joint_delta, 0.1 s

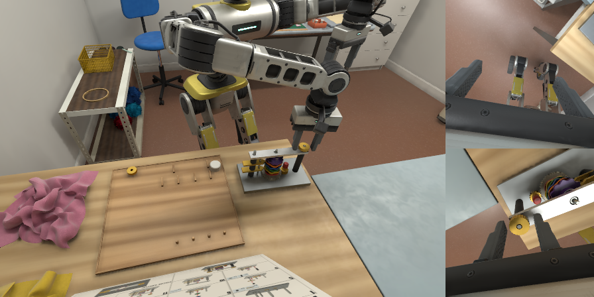R joints 104 17 -109 82 -75 78 96, 486 -54 127, 0 0 -100, -57 -82 0, 42. L joints 111 49 -87 116 111 -101 69, 362 178 256, 0 0 -100, 0 -100 0, 110. Torso joints 356. Base. Camera 741 -510 571, -59 40 -71, 54 84 2

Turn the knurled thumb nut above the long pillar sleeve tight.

R501500499500500499506500
